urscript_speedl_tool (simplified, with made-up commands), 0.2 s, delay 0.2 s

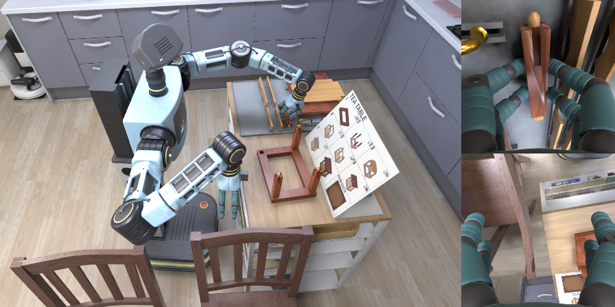R -7 839 562, 0 100 0, 6 0 100, 112, tips 19 -66 131, 19 66 131, -19 66 131, -19 -66 131. L 261 1046 1156, -24 96 12, -97 -22 -10, 18, tips 19 15 130, 19 -19 131, -19 -17 131, -19 17 131. Base. Camera 1076, 0 75 66, 100 0 0

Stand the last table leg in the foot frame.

right: speedl(in_tool([0.000, 0.000, 0.000, 0.00, 0.00, 0.00]), a=5)
right: rq_move(0)
right: set_thumb([0.000, 0.000, 0.000])
right: set_index([0.000, 0.000, 0.000])
right: set_middle([0.000, 0.000, 0.000])
right: set_ring([0.000, 0.000, 0.000])
left: speedl(in_tool([0.034, 0.063, -0.164, 0.01, 0.09, 0.02]), a=5)
left: rq_move(249)
left: set_thumb([0.000, 0.000, 0.000])
left: set_index([0.000, 0.000, 0.000])
left: set_middle([0.000, 0.000, 0.000])
left: set_ring([0.000, 0.000, 0.000])
set_base([0.000, 0.000, 0.00])
